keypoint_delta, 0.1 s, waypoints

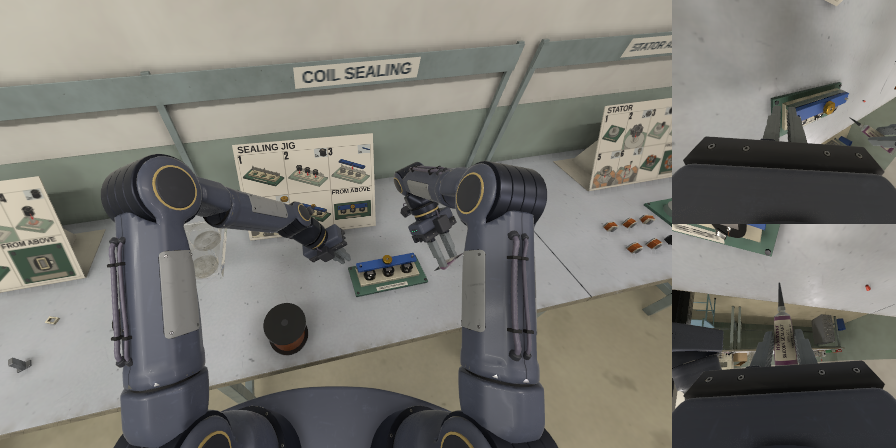R 284 607 411, 43 65 -63, 82 1 57, 30. L 23 677 461, 56 82 8, 81 -57 11, 9. Base. Head 0 49. Camera 741, 0 75 66, 100 0 0

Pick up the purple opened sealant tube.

R527507487536498514518498521 L501500500503497500496503499 B500500500 E499500
